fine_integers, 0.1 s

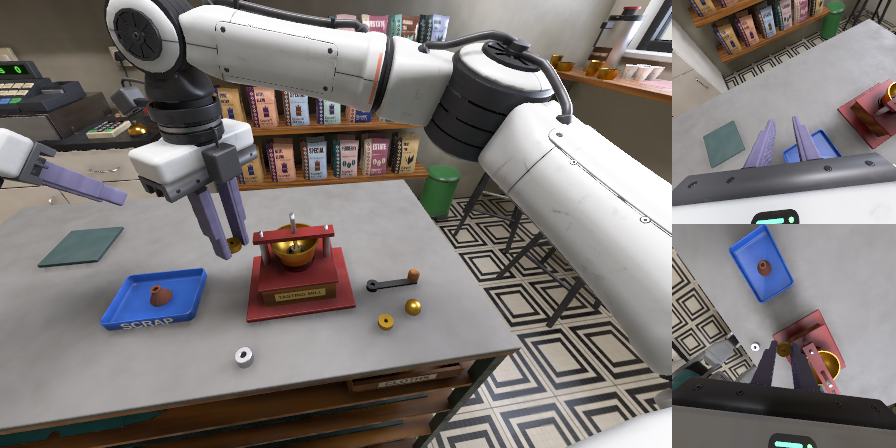R 479 18 163, 0 1 -100, 65 -76 0, 25. L 630 202 199, 51 -35 -79, -58 -82 0, 32. Base. Camera 150 -30 433, 73 -27 -63, -35 -94 0
47901,1839,16262,-29463,-10780,-58,2483,63042,20197,19942,26671,-8456,9253,3196,0,0,0

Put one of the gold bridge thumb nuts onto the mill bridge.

50140,-1326,17262,-29619,-10544,30,0,63021,20218,19929,26677,-8456,9246,3196,-13,0,1
